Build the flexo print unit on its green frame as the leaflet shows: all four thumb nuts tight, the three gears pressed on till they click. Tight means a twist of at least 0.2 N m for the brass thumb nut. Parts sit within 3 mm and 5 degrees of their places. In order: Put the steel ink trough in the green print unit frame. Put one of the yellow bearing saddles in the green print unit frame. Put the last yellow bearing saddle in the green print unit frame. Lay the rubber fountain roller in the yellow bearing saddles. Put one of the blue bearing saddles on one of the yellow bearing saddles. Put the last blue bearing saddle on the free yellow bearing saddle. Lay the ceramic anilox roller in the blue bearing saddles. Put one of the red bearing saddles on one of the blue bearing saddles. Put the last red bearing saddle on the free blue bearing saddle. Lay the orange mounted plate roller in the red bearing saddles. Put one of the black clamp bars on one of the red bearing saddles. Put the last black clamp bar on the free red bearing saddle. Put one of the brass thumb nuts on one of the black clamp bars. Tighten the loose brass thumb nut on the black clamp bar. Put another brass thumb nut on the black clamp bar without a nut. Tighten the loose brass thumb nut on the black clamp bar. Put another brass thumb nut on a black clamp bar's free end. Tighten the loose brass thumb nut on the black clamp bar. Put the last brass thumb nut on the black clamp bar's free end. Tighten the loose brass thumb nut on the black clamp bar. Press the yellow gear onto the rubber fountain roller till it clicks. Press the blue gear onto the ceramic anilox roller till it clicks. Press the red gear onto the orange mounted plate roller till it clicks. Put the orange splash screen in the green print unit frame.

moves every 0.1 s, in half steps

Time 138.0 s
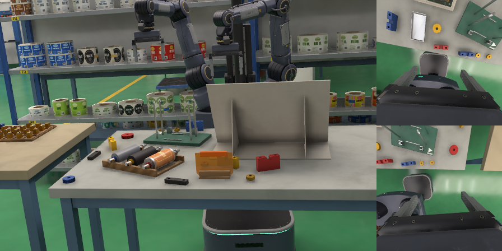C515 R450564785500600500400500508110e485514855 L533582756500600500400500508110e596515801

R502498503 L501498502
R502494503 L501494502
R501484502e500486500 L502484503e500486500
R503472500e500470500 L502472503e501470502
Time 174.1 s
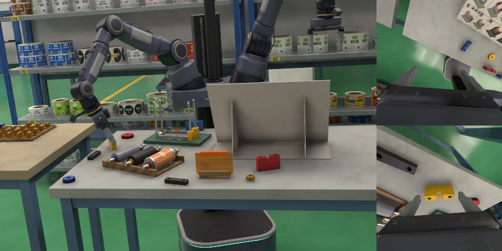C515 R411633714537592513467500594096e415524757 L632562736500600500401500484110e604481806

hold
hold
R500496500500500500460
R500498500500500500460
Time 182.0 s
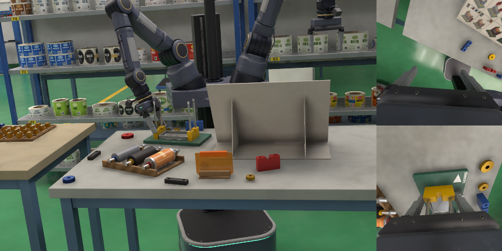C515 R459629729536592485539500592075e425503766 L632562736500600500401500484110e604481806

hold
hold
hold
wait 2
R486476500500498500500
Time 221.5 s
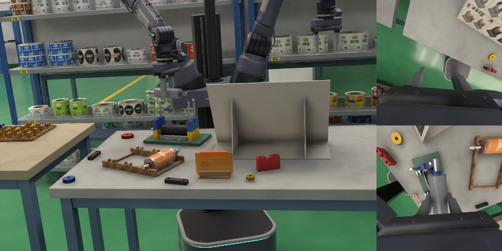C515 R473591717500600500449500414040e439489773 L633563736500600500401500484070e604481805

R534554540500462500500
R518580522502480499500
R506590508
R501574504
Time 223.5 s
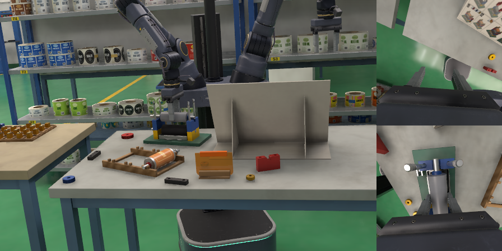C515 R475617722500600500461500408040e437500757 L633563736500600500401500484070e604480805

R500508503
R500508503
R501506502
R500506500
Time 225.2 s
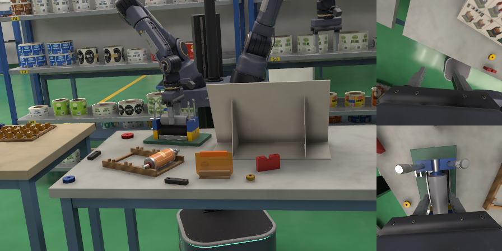C515 R476620721499600500461500408051e437502754 L633563736500600500401500484070e604480805

R506444505501506502500
R529430516502520506500
R555428525504536509500
R577428531508550511500e542476504
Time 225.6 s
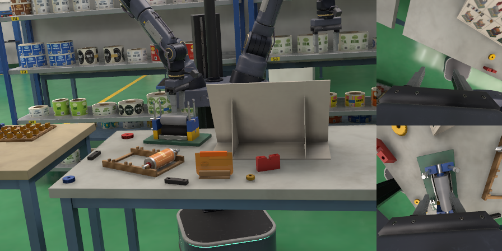C515 R482607724496600501448499414051e442494761 L633563736500600500401500484070e604480805

R584432535511556512540
R590448539514560512540
R590474539514558510540
R590512539516558508540
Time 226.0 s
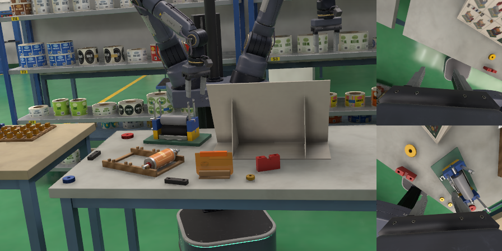C515 R501596732490599513417500444069e452492757 L633563736500600500401500484070e604481805

R590544539516558508528
R587572536513556505500
R581584533512552503500
R569584531513546501500
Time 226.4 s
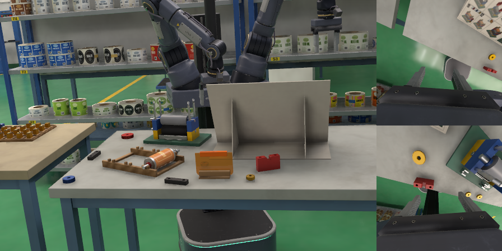C515 R519610739494596528402499481097e468501742 L633563736500600500401500484070e604481805

R560574526510538497500e547556449
R546554519506528498500e532546462
R529534513504520499500e521530478
R515518507
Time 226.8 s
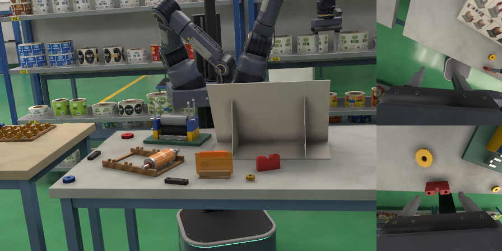C515 R530622743500594534400499504097e476511734 L633563736500600500401500484070e604480805

hold
hold
hold
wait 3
R497500502
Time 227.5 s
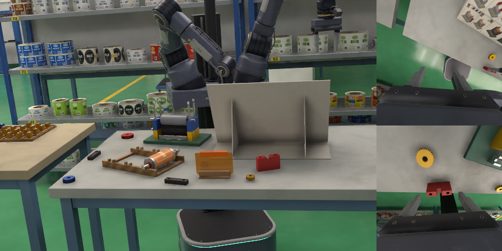C515 R530623743501594534400500505097e476511733 L633563736500600500401500484070e604480805

hold
hold
hold
R500522510500502500491
R501544519499502498500
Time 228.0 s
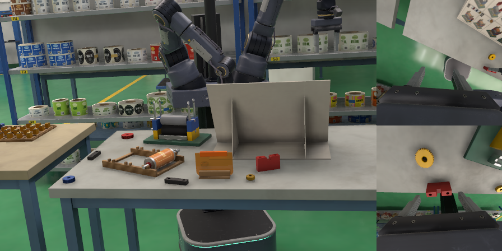C515 R530625744501594534400500505097e477512733 L633563736500600500401500484070e604480805

R500546520499500498500
R499534516
R500518510
R498506504
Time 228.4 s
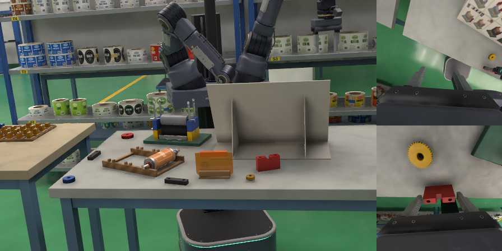C515 R531633747502594534400500505088e481516731 L633563736500600500401500484070e604480805

hold
R498500501500500500460
R498500501500500500460
R498500501500500500460
hold
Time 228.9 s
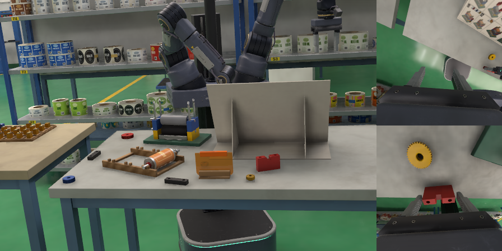C515 R530633747502594534400500505080e481516730 L633563736500600500401500484070e604480805

hold
R498498501500500500460
R498498501500500500490
R498498501500500500490
R500498503500500500490
hold
hold
R498500501
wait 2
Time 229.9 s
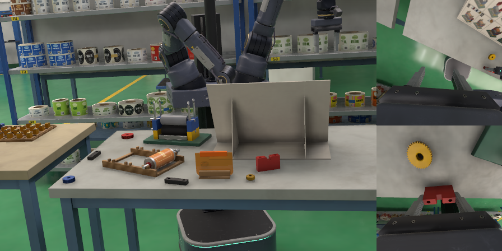C515 R530633747502594534400500505075e481517730 L633563736500600500401500484070e604480805

hold
hold
R493470497500496500500
R485438489500488500500
R469414471499470498500
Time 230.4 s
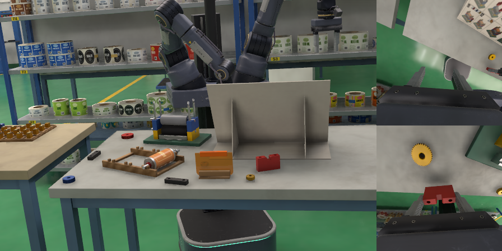C515 R528625745500594534400500498075e478513733 L633563736500600500401500484070e604480805

R451400456500452500500
R443394448500442500500e445464532
R442394446500440500500
R438392441501438502500
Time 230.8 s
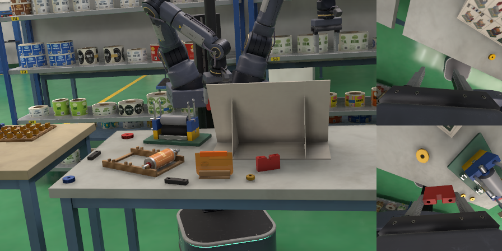C515 R516602733486594531409501458075e466504740 L633563736500600500401500484070e604481805

R438396441501438502500
R438416441501438502500
R440438440498438501500
R445468444498442501500
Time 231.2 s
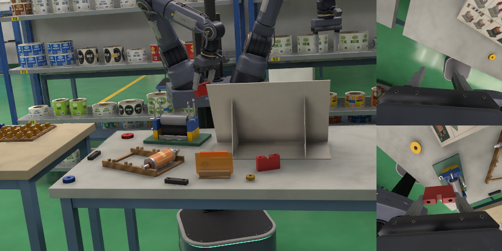C515 R504586720474594521437500422075e460498747 L633563736500600500401500484070e604481805

R449488450500448503500
R462504461501460502500e484512492
R475510476500474500500e487512492
R487506489499486498500
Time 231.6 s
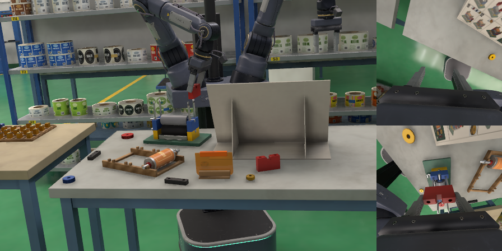C515 R497587713469594514460501409075e456500746 L633563736500600500401500484070e604481805

hold
hold
hold
hold
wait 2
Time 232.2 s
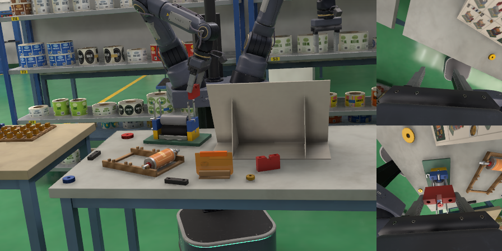C515 R496587713469594514461501408075e456500746 L633563736500600500401500484070e604481805

R487500507500500503500
R478504511
R480508510
R487510507
